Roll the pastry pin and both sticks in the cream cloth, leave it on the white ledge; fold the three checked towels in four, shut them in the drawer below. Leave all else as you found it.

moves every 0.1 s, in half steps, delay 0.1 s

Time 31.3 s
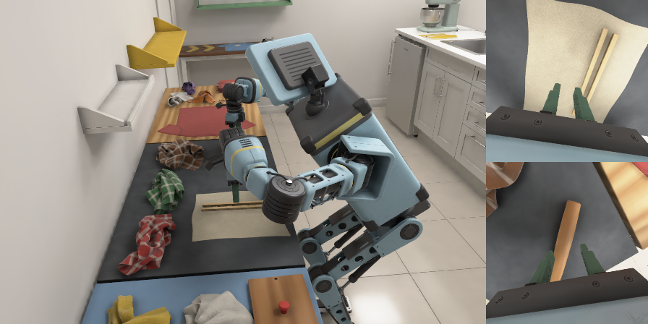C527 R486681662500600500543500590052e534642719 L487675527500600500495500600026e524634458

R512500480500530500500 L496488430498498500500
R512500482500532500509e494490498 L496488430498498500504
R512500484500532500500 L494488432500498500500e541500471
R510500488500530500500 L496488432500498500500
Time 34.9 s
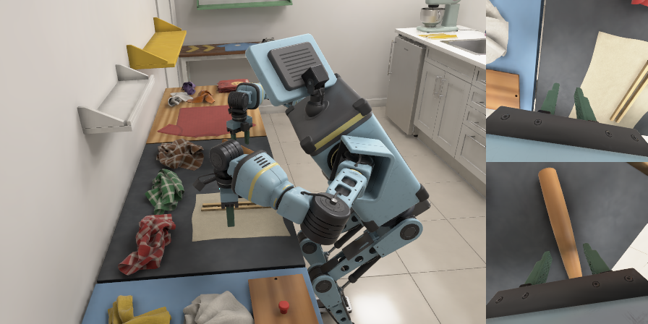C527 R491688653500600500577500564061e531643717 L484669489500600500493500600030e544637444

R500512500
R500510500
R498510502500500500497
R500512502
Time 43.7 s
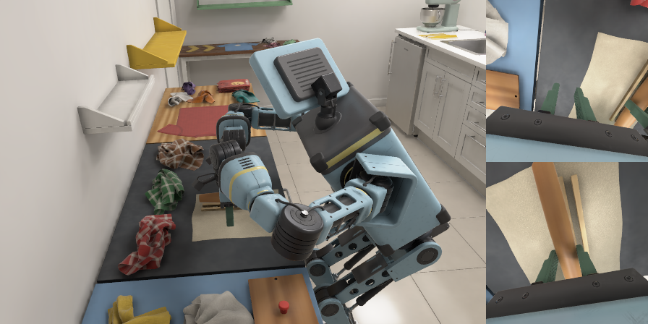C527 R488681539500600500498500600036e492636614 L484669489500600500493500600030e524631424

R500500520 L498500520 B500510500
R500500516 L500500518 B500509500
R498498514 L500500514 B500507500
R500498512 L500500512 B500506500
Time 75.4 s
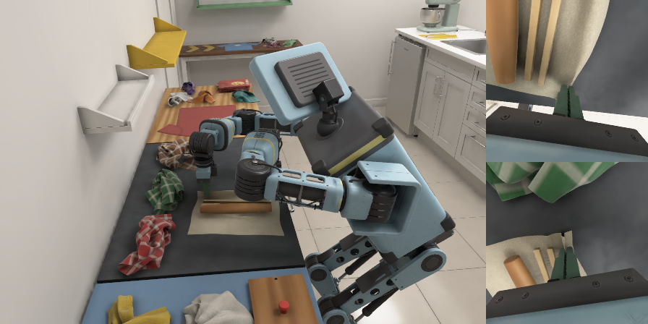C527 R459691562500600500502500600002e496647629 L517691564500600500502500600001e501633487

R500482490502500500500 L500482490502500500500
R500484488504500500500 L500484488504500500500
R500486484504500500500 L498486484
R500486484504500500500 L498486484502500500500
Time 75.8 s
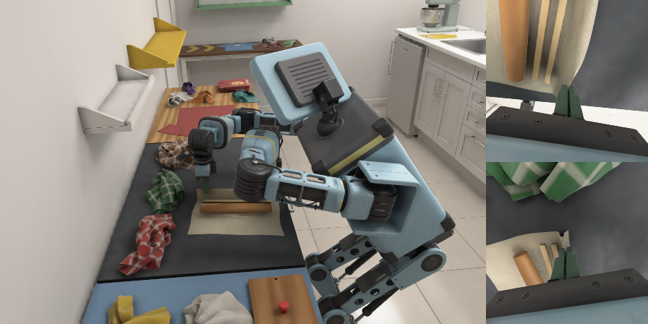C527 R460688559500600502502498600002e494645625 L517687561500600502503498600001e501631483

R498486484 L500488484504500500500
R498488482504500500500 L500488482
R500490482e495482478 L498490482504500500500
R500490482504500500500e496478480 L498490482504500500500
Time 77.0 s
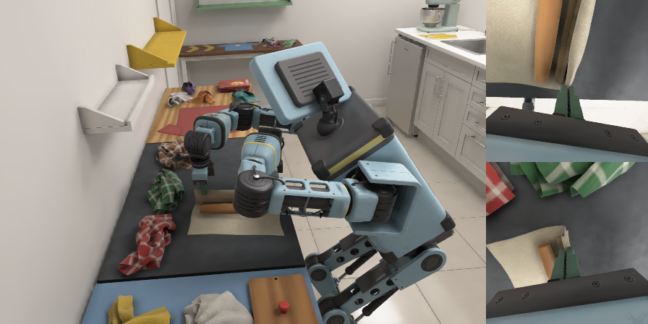C527 R459682548500599516502484599002e492633608 L517681549500599515503485599001e502632464

R500500480510500500500 L500498480510500500500
R501500478510500500500e501484458 L500502480510500498500
R499500478510500500500e503480456 L499504478510500498500
R499500478512500500500e505486452 L499502478512500500500
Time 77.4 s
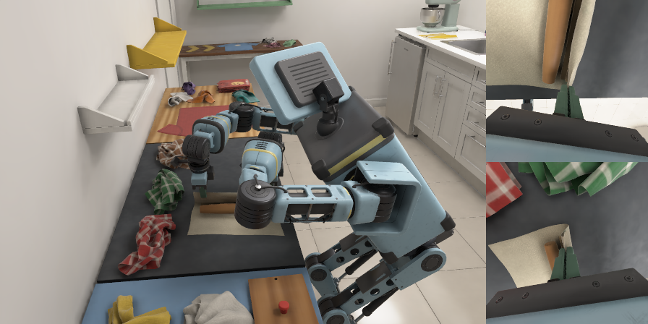C527 R459682543501597523502477597002e492630599 L517682544501597522503478597001e503635455

R499502478512500500500e507486454 L501502478512500500500
R500502480512500500500e507490456 L500504480510500500500
R500500486510500500500e507488462 L500502486510500500500
R500502492510500500500e507490468 L500502490510500500500
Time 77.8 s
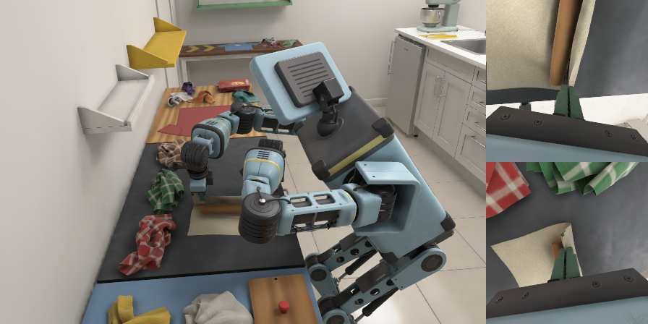C527 R459682539501595532502468595002e494628589 L517682540500595531503469595001e505639447

R500500496 L500502494508500500500
R500500498502500500500
hold
hold
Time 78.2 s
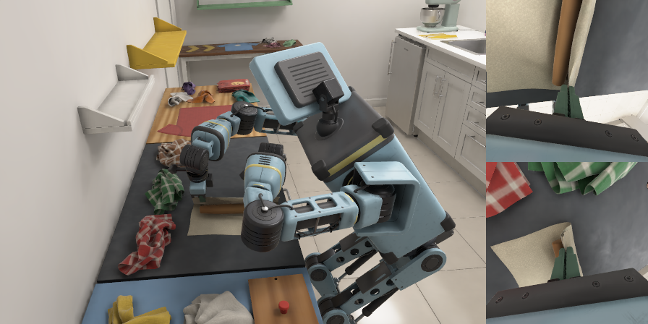C527 R459682538501594534502466594002e494627587 L517682539500594534503466594001e506640444

hold
hold
hold
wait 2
R500502500
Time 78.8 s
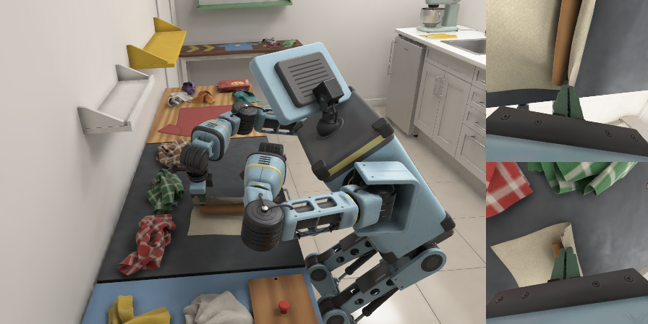C527 R459682538501594534502466594002e494627587 L516682539500594534503466594001e506640444

Re494518500
Re494526500
R500500498e496522498 Le500500498
R500500494502500500500e498512488 L500500494502500498500
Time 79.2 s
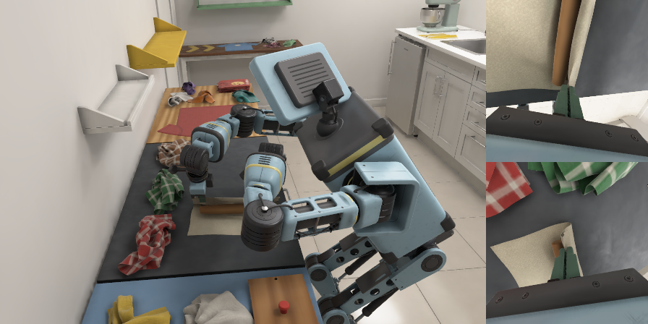C527 R459682538501594534502466594002e494631587 L516682539500594534503466594001e506640444

R500502490504500500500e503500478 L500504488504500498500
R498502484504500500500e507492472 L500504484
R498504482504502500500e507492470 L500504484504500500500
R498504482504502500500 L498506484
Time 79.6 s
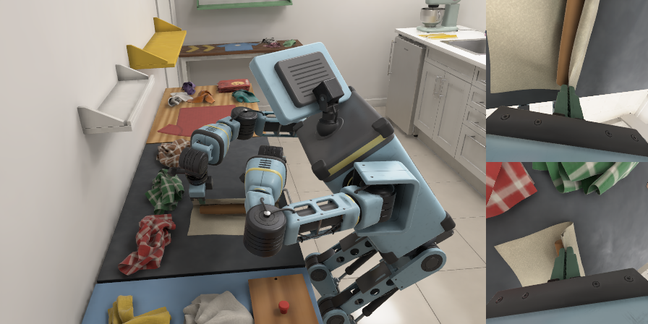C527 R458683535501593537503463593002e495630582 L516683536501593537502463593001e508642439

R500504482504500500500 L498506484504500500500
R500502482504498500500 L500504482504500500500
R498504484504500500500 L500504482504500500500
R500506486504500500500 L500504486
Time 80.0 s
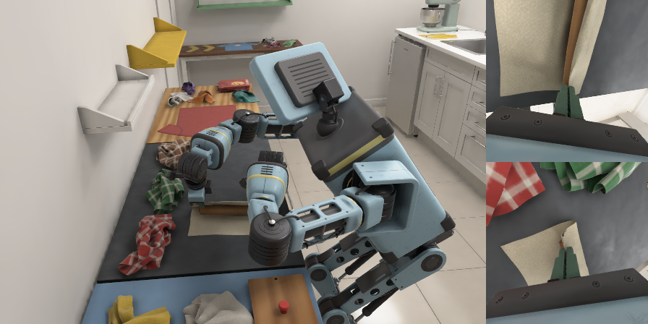C527 R458684531501592539503461592002e496631576 L516684533501592539502461592001e511644434

R500504490 L500504490502500498500
R500502496502500500500
hold
R500500500
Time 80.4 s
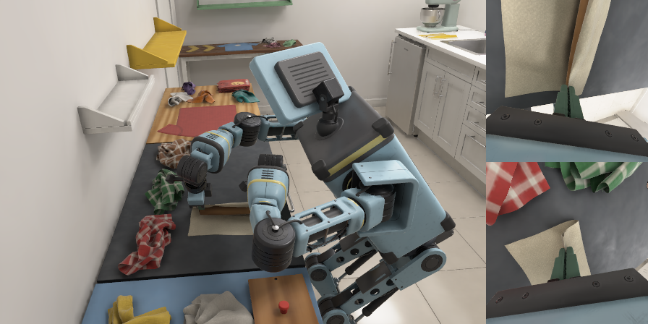C527 R458685530501591541502459591002e497632573 L516685531502592540502460592001e512645432

hold
hold
hold
hold
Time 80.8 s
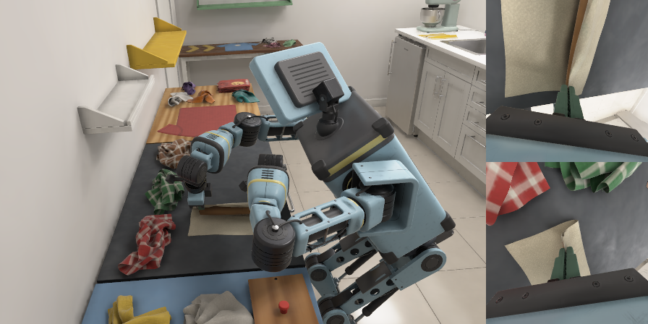C527 R458685530501591541502459591002e497632573 L516685531502592540502460592001e512645432

hold
hold
R500500498500500500510e498512498 L500502498502500502510
R500502496500500500506e498518498 L500504496502500502506
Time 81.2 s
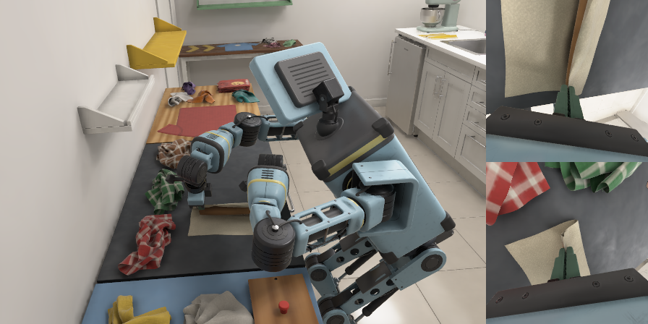C527 R458684530501591541502459591010e497633573 L516685531501591541502459591009e512645432

Re498514498
Re498516502
R500500500
R500502498500500500504e500512500 L500500498500500500504
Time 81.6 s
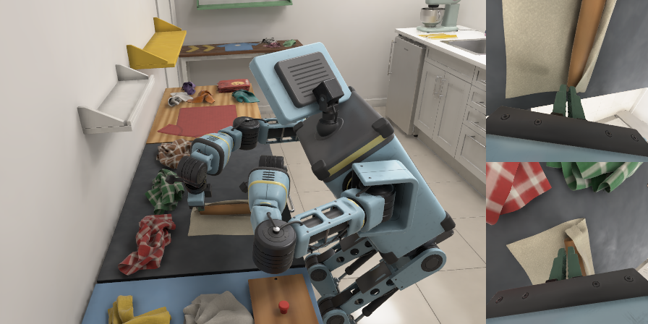C527 R458685529501591541502459591006e497636573 L516685531501591541503459591005e513646431

R500502496e500506494 L500504496
R500504494500500500505 L500506494500500500505
R500504492 L500506492
R500504494500500500504 L500504494500500500504
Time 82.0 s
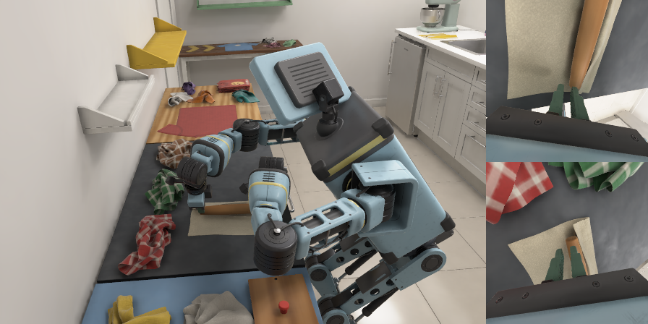C527 R458686528501591541502459591014e497637572 L516686530501591541502459591014e513646430

L500504496
L500504496
hold
L500500500
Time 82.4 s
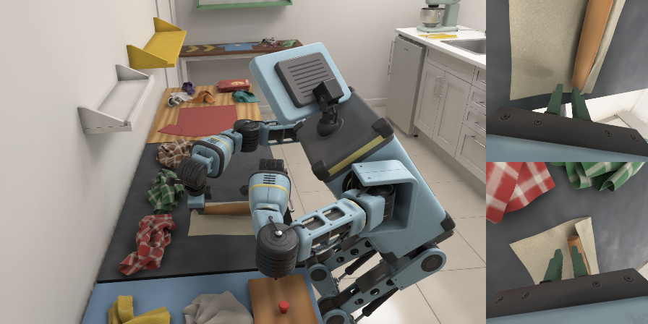C527 R458686528501591541502459591018e497637571 L516687529501591541502459591018e514647429

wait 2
R500500500498500500494 L498496500498500500495
R500496502496500500500 L498492502496500500500
R502492504494500502500 L498492502494500500500
R502490504494500502500 L500492502492500500500
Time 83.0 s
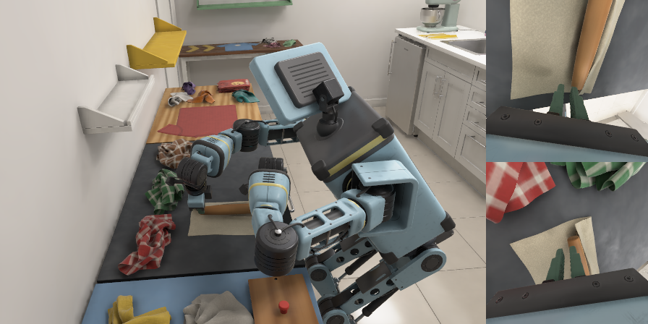C527 R458685528501592539502461592012e496637574 L516686529501592539502461592013e513645431

R502492504494500500500 L500490502494500502500
R502492504492502500500 L498488502494500502500e494476512
R502492502492502500500e496486518 L498490502492502500500
R502492504494500500497e498484518 L498492504492502500497
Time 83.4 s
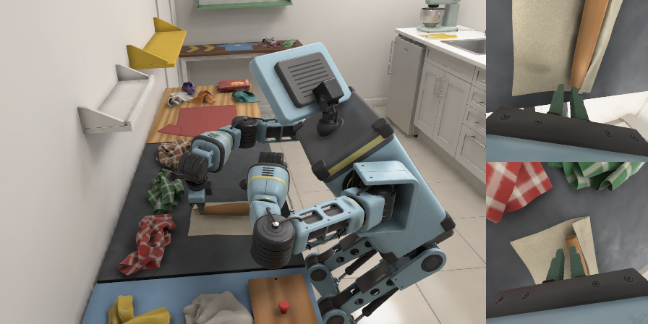C527 R459683529501594534503466594012e495635578 L516683529500594534503466594013e511641434

R504498506494500500500e495488522 L498496504494500500500
R504500508492500500500 L496500506494500500500
R504500510492500500500 L496502508494500500500
R504500510494500500500 L496500508494500500500
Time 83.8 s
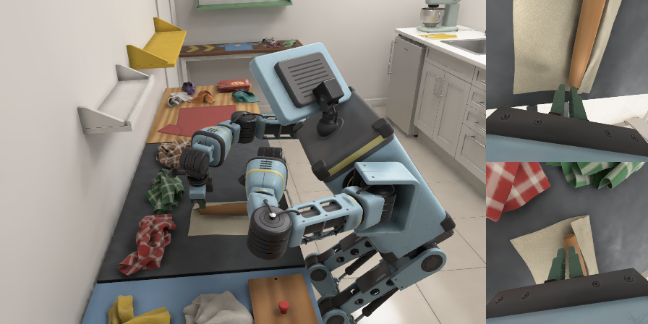C527 R460682530501596529503471596008e494633584 L515683531501596529503471596009e509639438

R504502508494500500500e497492526 L496500508494500500500
R504502508494500500503e497490524 L498500508494500500503
R504502508494500500503e497496524 L498500508494500500503
R502502510494500500496e495502522 L496500510494500500496
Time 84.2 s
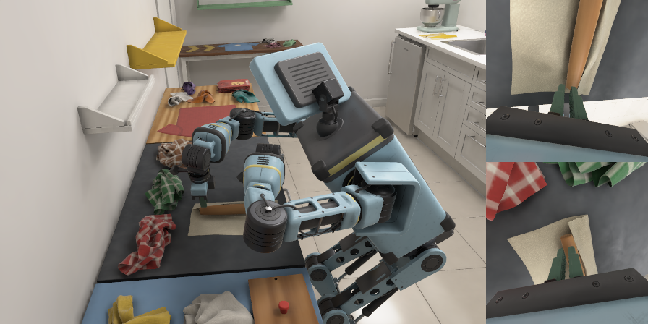C527 R461683532500597524503476597011e493632589 L514683532501597525503475597012e507637442

R502502510494500500500e496500520 L496502510
R504502510494500500500 L498502510496500500500
R504500508496500500500 L498502510496500502500
R504502510496500500500 L498502510496500502500
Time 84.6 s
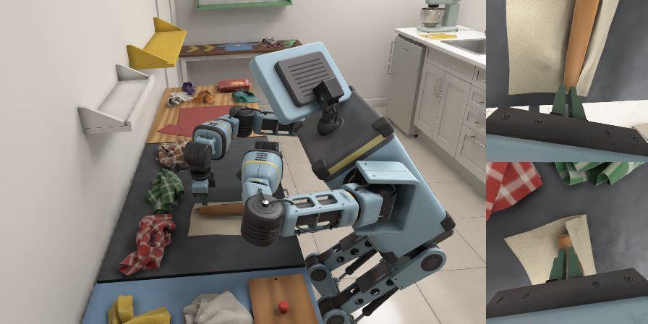C527 R461683534500598520503480598005e493632594 L514683535501598521504479598007e506636446

R504502508494500500500 L496500508494500500500
R502502510 L496500510494500500503
R502502510496500500504 L498500510496500500503
R504502508494500500504 L498502510496500500497
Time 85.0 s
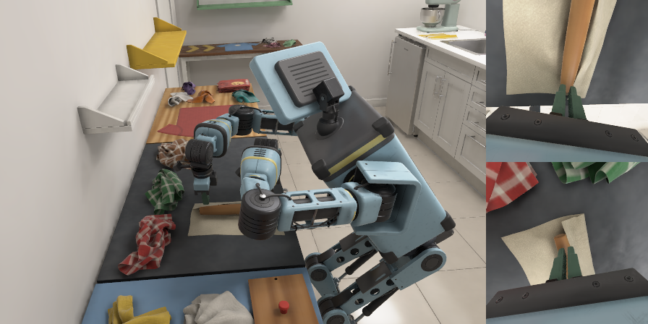C527 R462683537500599517504483599005e492633598 L513683537500599517504483598010e504635450

R504502510494500500500 L496502510496500500500
R502502510496500500500 L498500510496500500500
R502500510496500500500 L498500510496500500500
R504500508496500500500 L496502510496500500500
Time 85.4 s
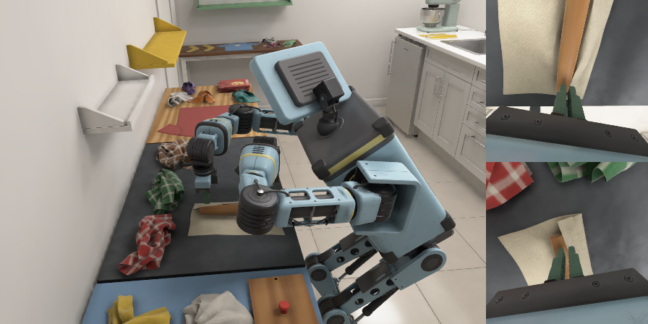C527 R463684539500599513504487599008e492633603 L513683539500599514504486599005e503634454

R504502508496500500503 L498502510496500500500
R502504510494500500492 L498502508494500502497
R502504510494500500500 L498502508494500502500
R502504510494500500500 L498502510496500500500
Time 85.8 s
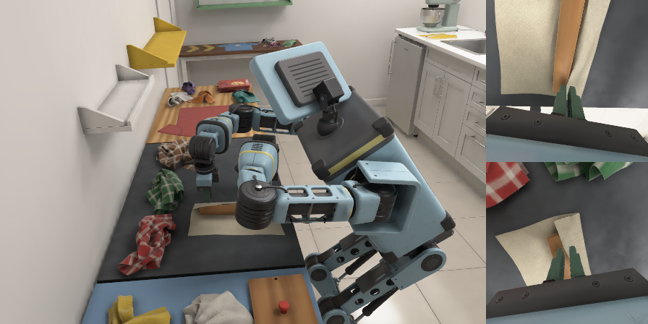C527 R463684541500600509504491600000e492634607 L512684541500599510504490599000e502633458

R502504508494500500500 L498502510496500500500
R500504508494500500500 L500504508494500500500
R500504508494500500500 L500504508494500500500
R500504510494500500500 L498504510494500500500
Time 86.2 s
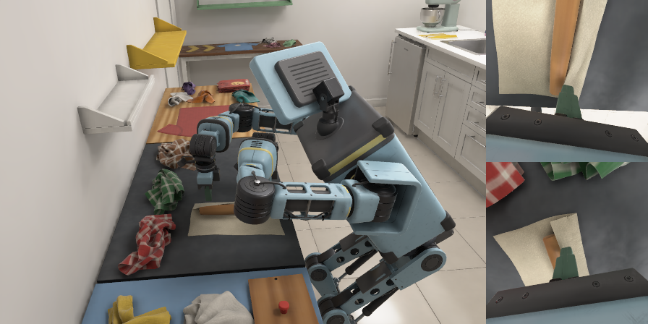C527 R463685543500600504504496600000e492636611 L512685543500600506504494600000e502633463

R500506508 L498506508
R500508506498500500500 L500508504498500500500
R500510504496500500500 L500510504498500500500
R500510504 L500510504496500500500
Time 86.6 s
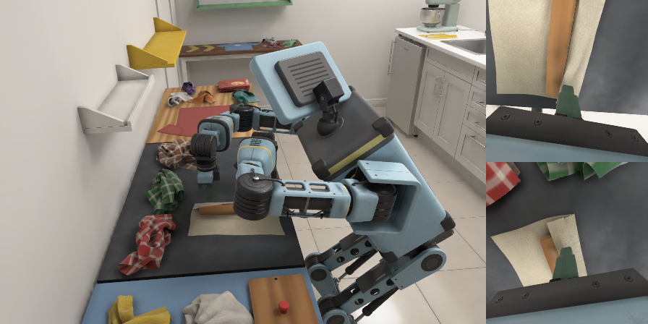C527 R464686544500600501504499600000e492637614 L511686544500600503504497600000e501633465

R500510506498500500500 L500510504
R500510506498500500500 L500510504498500500500
R500510504496500500500 L500510504496500500500
R500508504 L500506504
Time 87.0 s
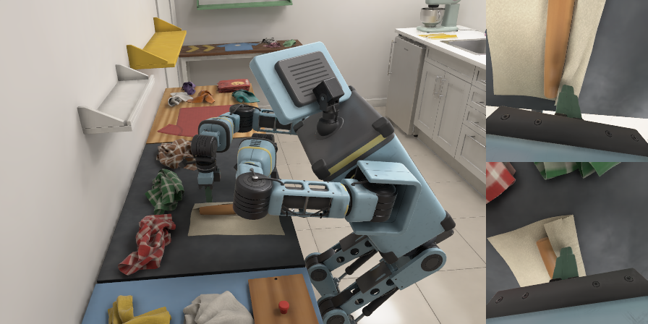C527 R464688545500600499504501600000e493639617 L511688545500600501504499600000e501634468

hold
hold
hold
R500502498 L500502500
R500504498 L500506500
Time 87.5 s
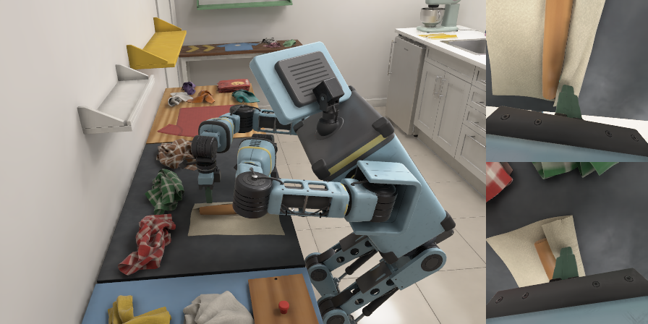C527 R464689546500600498504502600000e493639617 L511689546500600500504500600000e501634468

R502508500 L498508500
R502510500 L500510498
R500508500 L500510498
R500506500 L500508500
